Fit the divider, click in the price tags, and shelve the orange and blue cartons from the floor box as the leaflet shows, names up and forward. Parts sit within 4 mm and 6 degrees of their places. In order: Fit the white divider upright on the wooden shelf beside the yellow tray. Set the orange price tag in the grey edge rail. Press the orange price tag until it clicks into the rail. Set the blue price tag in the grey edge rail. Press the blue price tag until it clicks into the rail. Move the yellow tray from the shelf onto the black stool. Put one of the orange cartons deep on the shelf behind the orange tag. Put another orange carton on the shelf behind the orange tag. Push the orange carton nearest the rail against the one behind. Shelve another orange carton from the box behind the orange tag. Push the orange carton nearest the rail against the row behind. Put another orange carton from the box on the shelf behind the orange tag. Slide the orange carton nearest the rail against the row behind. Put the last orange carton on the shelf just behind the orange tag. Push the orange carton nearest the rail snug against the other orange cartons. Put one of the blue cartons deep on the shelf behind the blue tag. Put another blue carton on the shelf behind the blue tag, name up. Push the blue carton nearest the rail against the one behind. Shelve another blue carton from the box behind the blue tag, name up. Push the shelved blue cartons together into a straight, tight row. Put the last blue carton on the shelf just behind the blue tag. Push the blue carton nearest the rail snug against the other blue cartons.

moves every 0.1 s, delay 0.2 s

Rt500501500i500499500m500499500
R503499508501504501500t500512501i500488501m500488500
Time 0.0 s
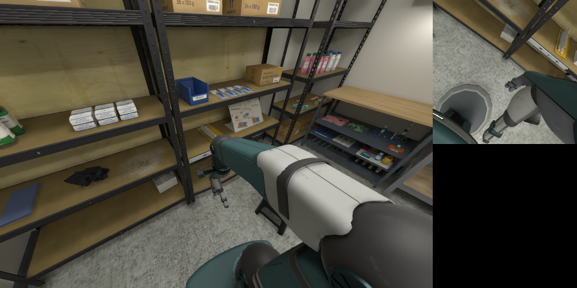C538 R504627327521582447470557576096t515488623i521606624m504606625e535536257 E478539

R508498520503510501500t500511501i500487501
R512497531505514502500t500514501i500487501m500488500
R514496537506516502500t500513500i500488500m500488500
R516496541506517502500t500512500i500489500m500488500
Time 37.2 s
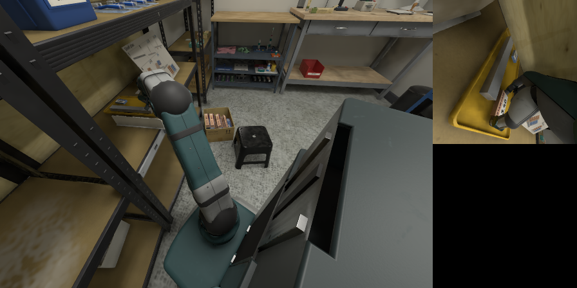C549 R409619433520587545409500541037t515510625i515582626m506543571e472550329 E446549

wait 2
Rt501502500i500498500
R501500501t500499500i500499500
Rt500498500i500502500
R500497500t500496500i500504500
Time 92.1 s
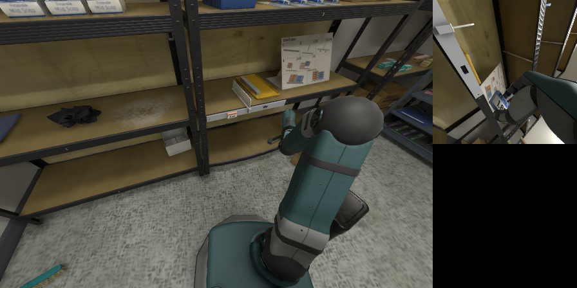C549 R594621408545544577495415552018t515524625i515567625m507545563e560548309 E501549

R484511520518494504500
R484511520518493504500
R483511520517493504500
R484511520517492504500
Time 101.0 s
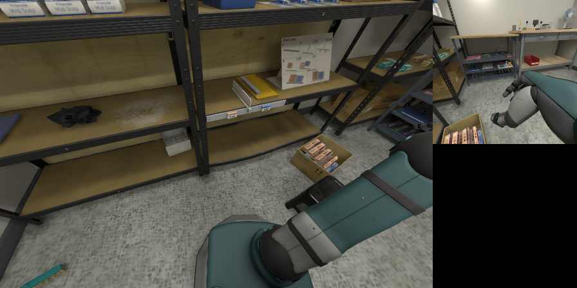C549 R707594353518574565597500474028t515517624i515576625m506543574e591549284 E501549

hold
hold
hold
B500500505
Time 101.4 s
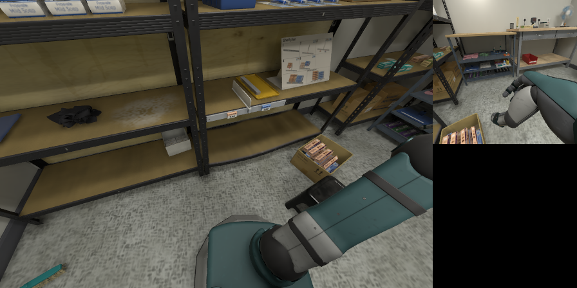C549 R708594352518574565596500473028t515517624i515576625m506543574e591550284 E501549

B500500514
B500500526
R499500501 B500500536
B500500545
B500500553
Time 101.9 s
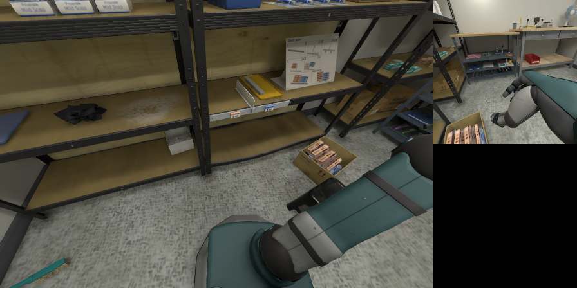C549 R708594352518574565596500473028t515517624i515576625m506543574e590549285 E501549

R500500500 B500500560
R499500501 B500500567
B500500572
B500500577
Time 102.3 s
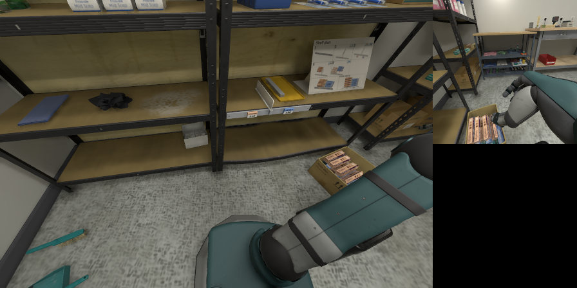C549 R708594352518574565596500474028t515517624i515576625m506543574e590549286 E501549

B500500580
B500500581
B500500581
B500500580
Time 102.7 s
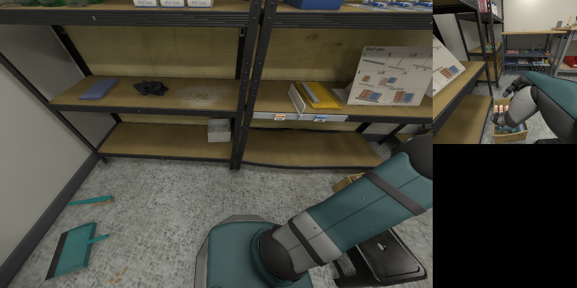C549 R707594352518574565596500474028t515517624i515576625m506543574e591549284 E501549

B500500578
B500500574
B500500569
B500500562
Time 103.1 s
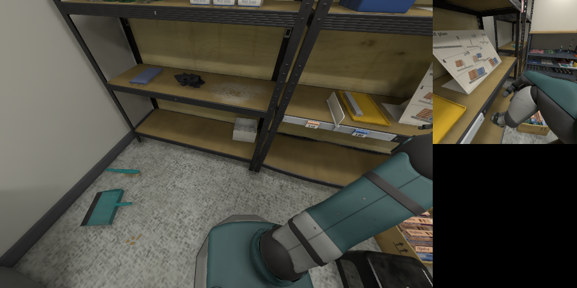C549 R707594352518574565596500474028t515517624i515576625m506543574e591549284 E501549

B500500554
R500500500 B500500546
B500500537
R501500500 B500500527
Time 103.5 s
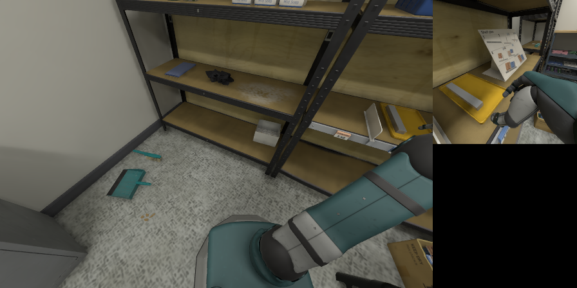C549 R707594352518574565596500474028t515517624i515576625m506543574e590549285 E501549

B500500517
R501500499
B505500499
B515500492
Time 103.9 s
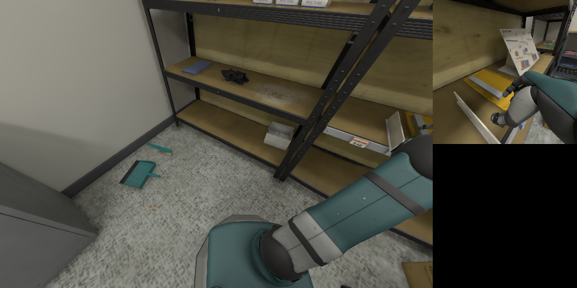C549 R708594352518574565596500473028t515517624i515576625m506543574e591550284 E501549

B526500487
B536499482
B545499478
R500500499 B553499476
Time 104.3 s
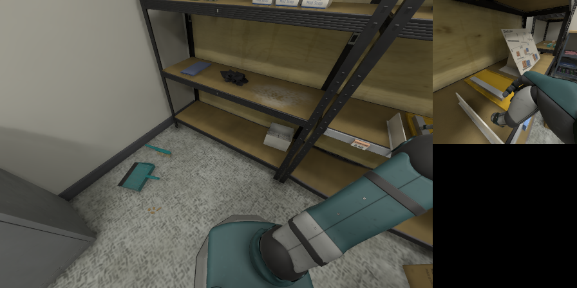C549 R708594352518574565596500473028t515517624i515576625m506543574e591550286 E501549

B559499473
R500500499500500500500 B563498470
B566498468
B568498469
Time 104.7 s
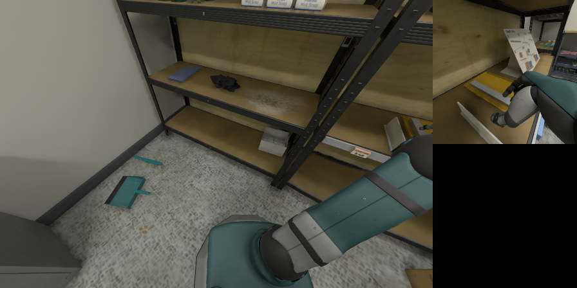C549 R708594351518574564596500473028t515517624i515576625m506543574e591549287 E501549

B568498469
R501500500 B566498469
B562498471
R500500500 B556498474
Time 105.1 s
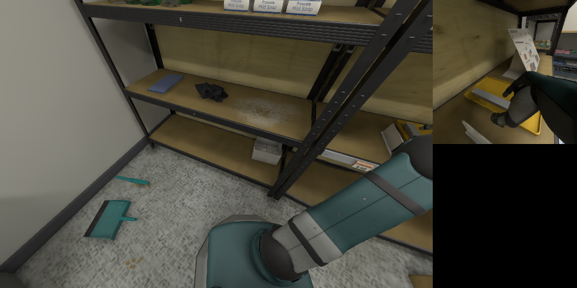C549 R708594351518574564596500473028t515517624i515576625m506543574e591549287 E501549

B550499478
B541499482
R499500501 B532499486
B522499490
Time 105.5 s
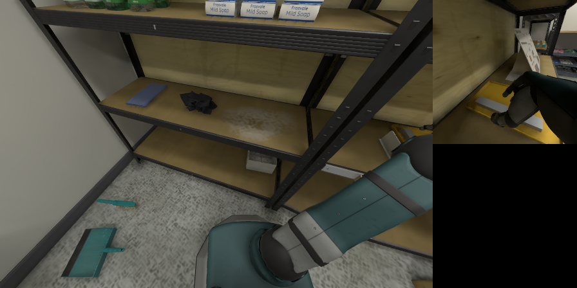C549 R708594352518574564596500473028t515517624i515576625m506543574e591549286 E501549

B511500496
R500499499
hold
hold
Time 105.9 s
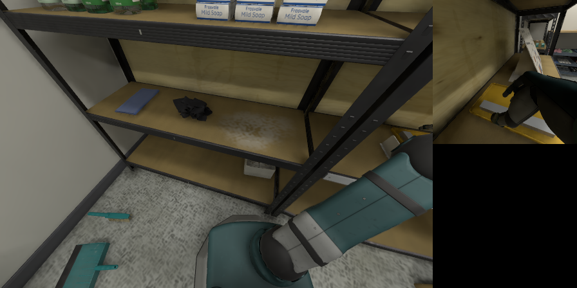C549 R708594352518574565596500473028t515517624i515576625m506543574e591549284 E501549

hold
B500500500 E497500
E480500
E451500
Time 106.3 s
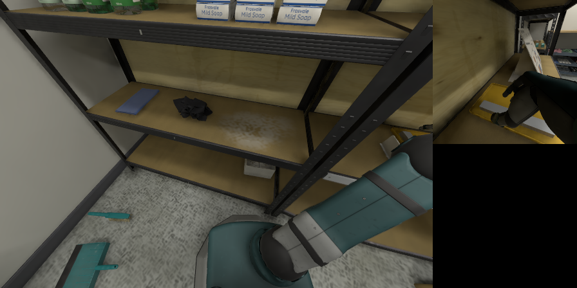C549 R708594352518574565596500473028t515517624i515576625m506543574e591549284 E501549

E416500
E388500
E374500
E376500
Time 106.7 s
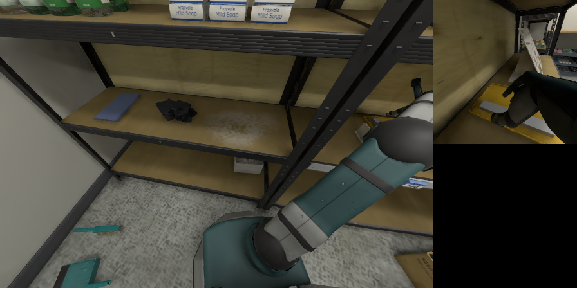C549 R665594406499574567600500502028t515517624i515576625m506543574e572549308 E484549

E395500
E428500
hold
hold
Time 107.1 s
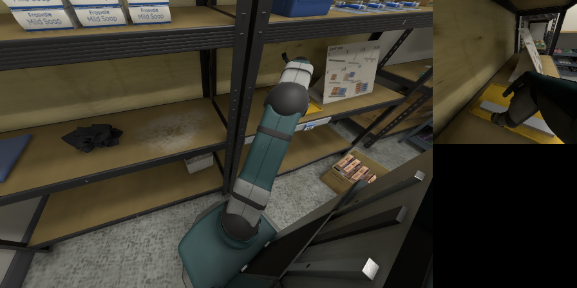C549 R574594460470574560590500544028t515517624i515576625m506543574e532549332 E459549

hold
hold
hold
hold
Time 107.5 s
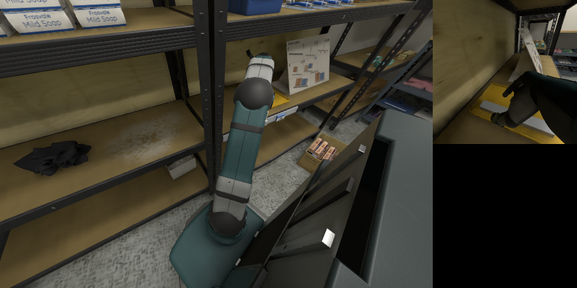C549 R554594466465574557585500552028t515517624i515576625m506543574e523549334 E454549

R501501500
R506507500500501500500
R513514501499501500500
R518520501499502499500
R520523501499502499500
R518521500499502500500
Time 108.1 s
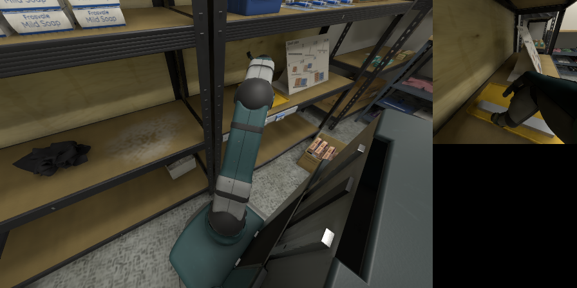C549 R557598466466575557586500551028t515517624i515576625m506543574e525551336 E454549

R514516501499502500500
R508508500
hold
R501500499
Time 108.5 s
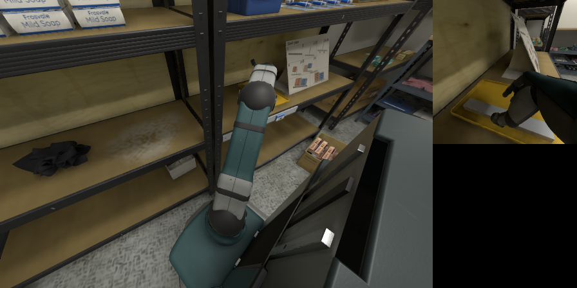C549 R564606466468576557587500549028t515517624i515576625m506543574e527554338 E454549

hold
hold
hold
R500510501
R500521502
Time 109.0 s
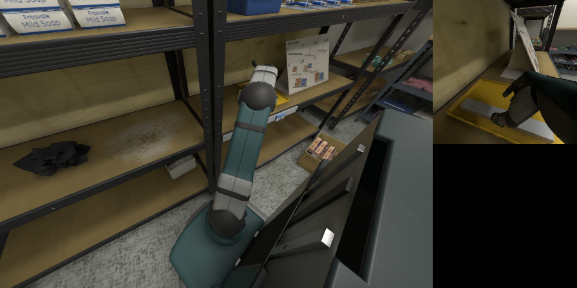C549 R564606466468576557587500549028t515517624i515576625m506543574e528554338 E454549

R499523502499499500500
R499519501
R500516500
R500515500
